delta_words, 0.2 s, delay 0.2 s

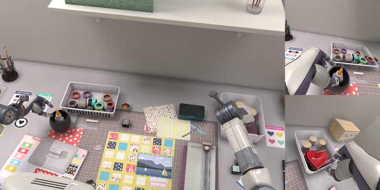R 402 1002 791, 5 98 19, 85 -14 50, 4, tips 15 33 124, 16 61 125, 6 43 74, -10 41 66, -21 39 60. L -378 1041 873, 69 71 13, 19 0 -98, 22, tips 15 -22 124, 15 -72 126, 6 -44 74, -10 -40 66, -21 -39 59. Base. Camera 1170, 1 73 68, 100 -2 0

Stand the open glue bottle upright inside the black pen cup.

R right 0 open 1t500500500i499500500m500500500r500500499l500500500 L left 29 up 51 near 6 tipaway 0 open 8t500506500i500494500m500501501r500500500l500500500 B500500500
